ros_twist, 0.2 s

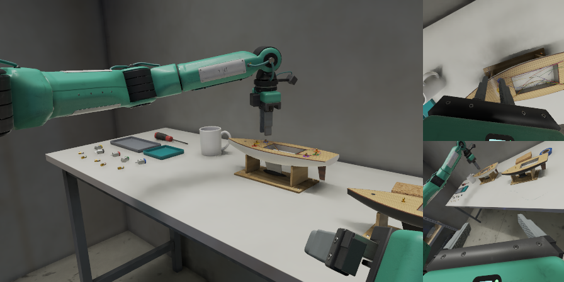R 608 -66 975, -2 90 -43, 89 -18 -42, 110. L 620 691 928, 0 7 -100, 24 -97 -7, 26. Camera 477 -300 1153, -2 97 -25, 100 1 -4

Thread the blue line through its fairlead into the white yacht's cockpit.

right_twist: {linear: {x: 0.000, y: 0.000, z: 0.000}, angular: {x: 0.00, y: 0.00, z: 0.00}}
right_gripper: {position: 0.110}
left_twist: {linear: {x: 0.012, y: 0.017, z: -0.004}, angular: {x: -0.10, y: -0.09, z: 1.51}}
left_gripper: {position: 0.026}
